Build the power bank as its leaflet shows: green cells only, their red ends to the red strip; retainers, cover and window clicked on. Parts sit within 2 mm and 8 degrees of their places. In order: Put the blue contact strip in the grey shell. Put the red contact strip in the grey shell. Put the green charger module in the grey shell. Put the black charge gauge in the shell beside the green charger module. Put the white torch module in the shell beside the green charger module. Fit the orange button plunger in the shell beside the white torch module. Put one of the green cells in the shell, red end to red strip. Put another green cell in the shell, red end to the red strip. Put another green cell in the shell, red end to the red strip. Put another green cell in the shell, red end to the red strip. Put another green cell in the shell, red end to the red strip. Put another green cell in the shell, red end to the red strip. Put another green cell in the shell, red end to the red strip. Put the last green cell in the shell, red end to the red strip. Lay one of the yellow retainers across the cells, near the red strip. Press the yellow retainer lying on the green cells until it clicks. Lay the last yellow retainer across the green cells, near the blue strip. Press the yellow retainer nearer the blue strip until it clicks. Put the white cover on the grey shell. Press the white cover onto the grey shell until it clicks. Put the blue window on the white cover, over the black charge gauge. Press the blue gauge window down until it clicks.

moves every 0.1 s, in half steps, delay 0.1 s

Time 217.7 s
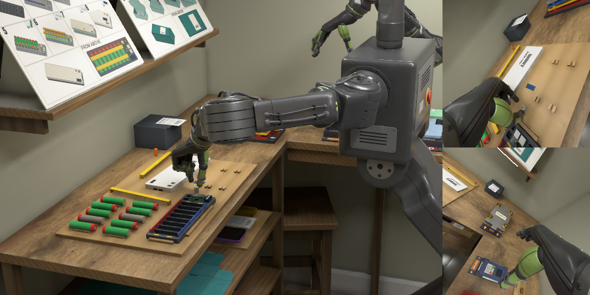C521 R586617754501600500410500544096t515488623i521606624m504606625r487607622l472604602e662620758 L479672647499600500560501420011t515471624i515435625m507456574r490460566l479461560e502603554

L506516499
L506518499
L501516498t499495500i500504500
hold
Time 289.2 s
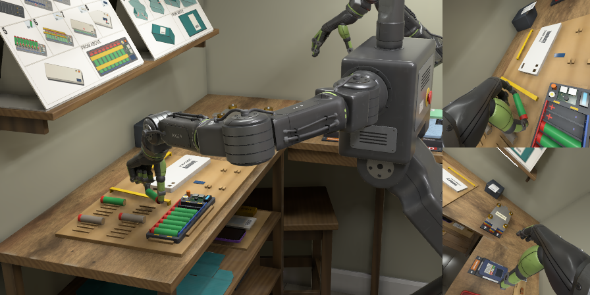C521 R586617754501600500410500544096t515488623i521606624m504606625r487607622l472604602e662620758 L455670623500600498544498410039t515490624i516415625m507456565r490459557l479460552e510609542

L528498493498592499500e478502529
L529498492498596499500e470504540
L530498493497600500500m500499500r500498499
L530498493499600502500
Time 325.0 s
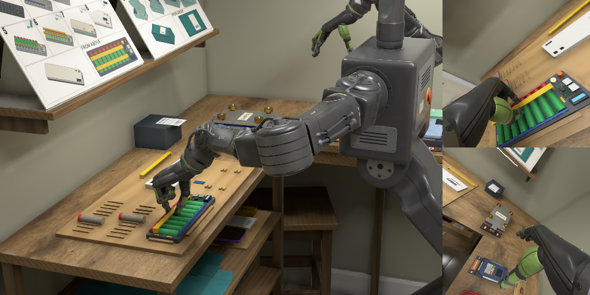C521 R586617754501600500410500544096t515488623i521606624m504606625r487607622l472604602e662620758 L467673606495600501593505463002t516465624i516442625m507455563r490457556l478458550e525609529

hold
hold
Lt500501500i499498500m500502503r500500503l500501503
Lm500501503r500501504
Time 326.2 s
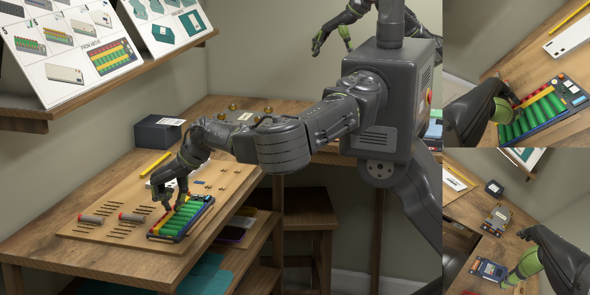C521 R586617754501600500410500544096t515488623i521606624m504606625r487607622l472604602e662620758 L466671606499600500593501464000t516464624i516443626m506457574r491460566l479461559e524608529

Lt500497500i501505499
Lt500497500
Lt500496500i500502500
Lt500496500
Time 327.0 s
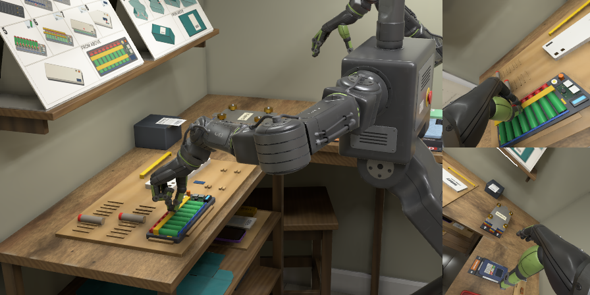C521 R586617754501600500410500544096t515488623i521606624m504606625r487607622l472604602e662620758 L466671606499600500593501464000t515460624i517448626m506456574r491460565l479461559e524608529

L500508500m500500497r499500497l500499498
L503512500m500500497r499499498
L503518500t501493498i501507498
L503524500t501488496i502512495m500500498r500499498l501500499
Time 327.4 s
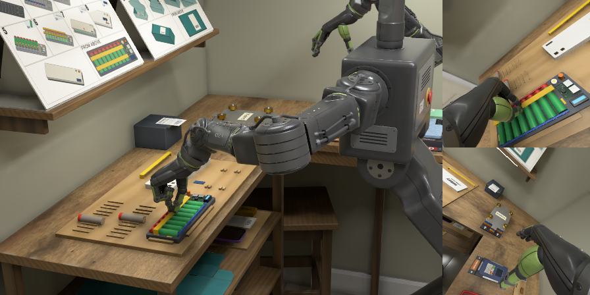C521 R586617754500600500410500544096t515488623i521606624m504606625r487607622l472604602e662620758 L466672606499600500593501464000t515460624i517449625m506456569r490459562l478460556e524608529

L503528500t502485495i503515494m500500497r500499497l501499498
L501528498m500500497
Lm500500497r500499497l500499498
Ll500500498
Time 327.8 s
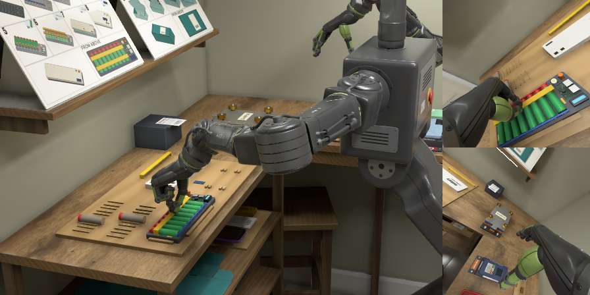C521 R586617754500600500410500544096t515488623i521606624m504606625r487607622l472604602e662620758 L466672606498600501593503464000t515459624i521450625m506456566r490458559l479459554e524608529

Lm500499498r500499498l500500498
hold
L506524499
L506514499
L504506501
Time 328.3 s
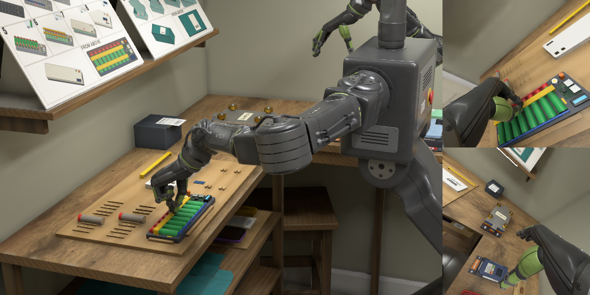C521 R586617754500600500410500544096t515488623i521606624m504606625r487607622l472604602e662620758 L466672606498600501593502464000t516459624i522450626m506455563r490457557l478459552e524608529

L504496501
L502488511t501489496i497513495
L498480529t500498498i496505497m500501504r500501502l501501503
L491480556t500509500i495491500m500499507r500502507
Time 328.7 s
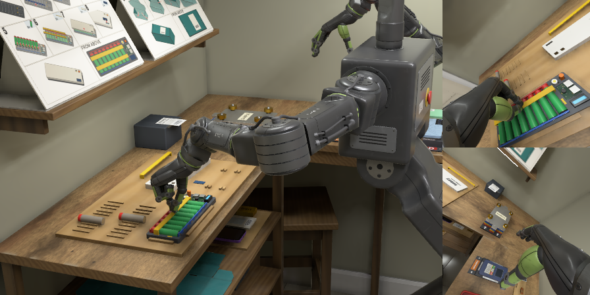C521 R586617754501600500410500544096t515488623i521606624m504606625r487607622l472604602e662620758 L467671606499600500593501464000t515458624i521450626m506455563r490457557l478459552e524608530

L482488590t502510500i498484501m500501510r500501505l500502506
L477496613i498486500l500501505e412476594
L475500622m500500502r500500502
L474498623t500502500m500500501r500500502
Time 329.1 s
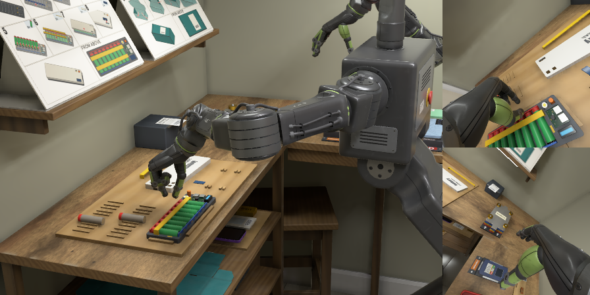C521 R586617754501600500410500544096t515488623i521606624m504606625r487607622l472604602e662620758 L464669624500600500593500464006t515469624i516438626m506457574r490459562l478461557e510605543

L477500626r500500502l500500501
L479500624r500500502e448494619
L479498624e459496620
L477498623r500501501e471498621
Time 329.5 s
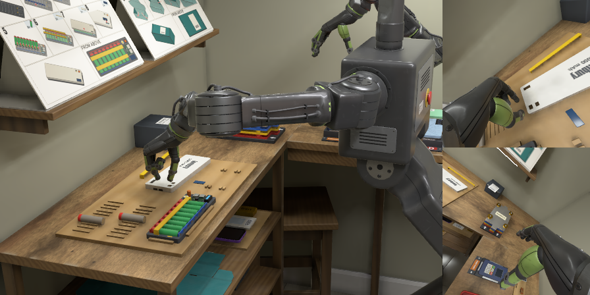C521 R586617754501600500410500544096t515488623i521606624m504606625r487607622l472604602e662620758 L458669651500600500593500464009t515470624i515436625m506456574r490459565l478461559e495602568

L477500623e481504624
L477504620e491514624
L478516619502502501500e502520620
L482520597
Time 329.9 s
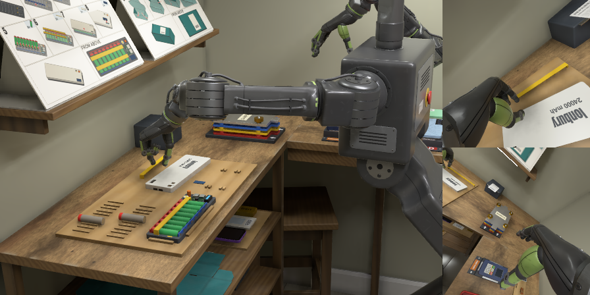C521 R586617755501600500410500544096t515488623i521606624m504606625r487607622l472604602e662620758 L453669678500600500593500464009t515470624i515436625m506456574r490460566l478461559e491603595

L488514566
L492506534
L496502512
hold
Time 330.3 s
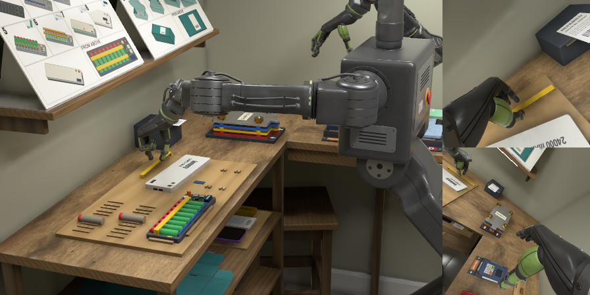C521 R586617755501600500410500544096t515488623i521606624m504606625r487607622l472604602e662620758 L451673695500600500593500463009t515470624i515436625m506456574r490460566l478461559e493607612

hold
hold
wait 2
L502496494
hold
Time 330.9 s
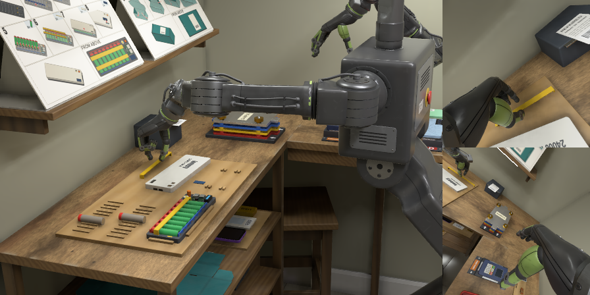C521 R586617755501600500410500544096t515488623i521606624m504606625r487607622l472604602e662620758 L450673695500600501593501463009t515470624i515436625m506456574r490460566l478461559e493608612

hold
hold
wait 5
L500504497500500503500
L501512498502500507500
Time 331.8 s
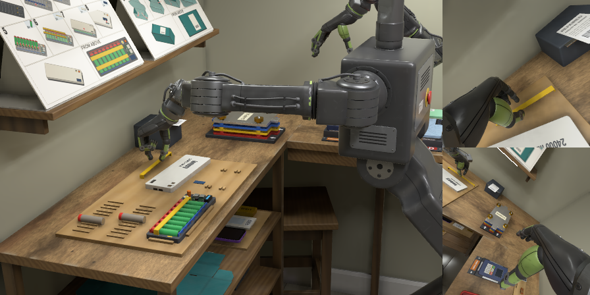C521 R586617755501600500410500544096t515488623i521606624m504606625r487607622l472604602e662620758 L450673695499600501593501463009t515470624i515436625m506456574r490460566l478461559e493608611

L504516498504500508500
L502514497502500507500
hold
L501502498
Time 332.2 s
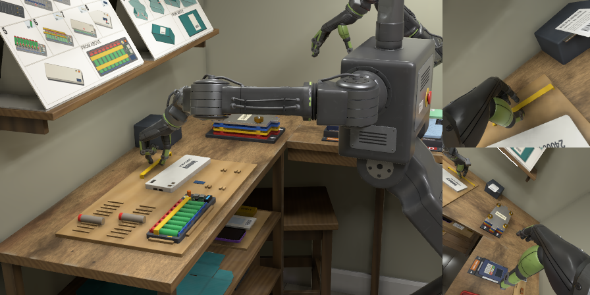C521 R586617755501600500410500544096t515488623i521606624m504606625r487607622l472604602e662620758 L450676695494600502593506463009t515470624i515436625m506456574r490460566l478461559e493609611

hold
L501498498t500496500i500504500
hold
Lt499496500i500505500
Lt500496500i501505500
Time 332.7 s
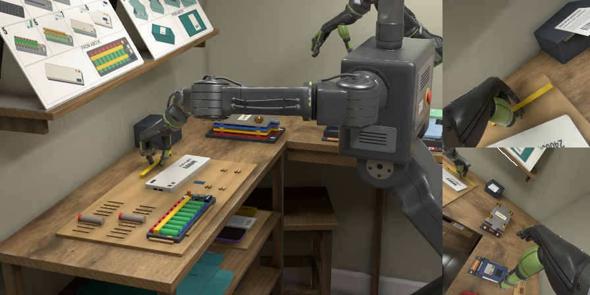C521 R586617755501600500410500544096t515488623i521606624m504606625r487607622l472604602e662620758 L451677695494600502593506463005t515468624i516439625m506456574r490460566l478461559e493610611

Lt500496500i501505500
Lt500499499i500502499
Lt501495498i501506498m500500499r500500499l501500499
Lt501491497i501509496m500500497r500500497l501500497
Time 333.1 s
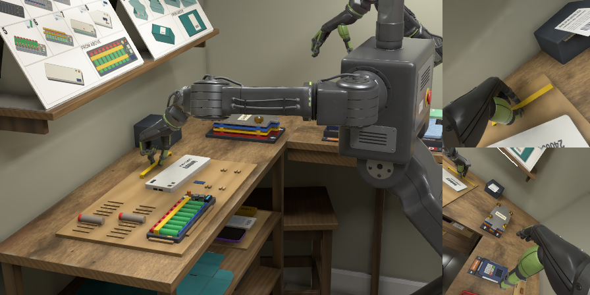C521 R586617755501600500410500544096t515488623i521606624m504606625r487607622l472604602e662620758 L451676695494600502593506463002t515466625i516442626m506456574r490460566l478461559e493610611

Lt501489496i502510496
Lt501489497m500500497r500500497l501500497
Lm500500497r500500497
Lm500500497r500500497l501499498
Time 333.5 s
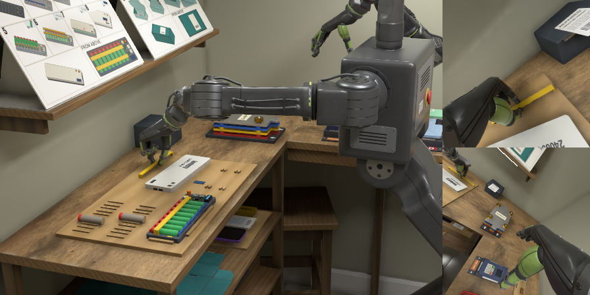C521 R586617755501600500410500544096t515488623i521606624m504606625r487607622l472604602e662620758 L451677695494600502593506463000t515465624i517443625m506456571r490460563l479461556e493610611

Lm500500497r500500497l500500498
L503488490
L505468474m500500497r500499497l500500498
L513456447
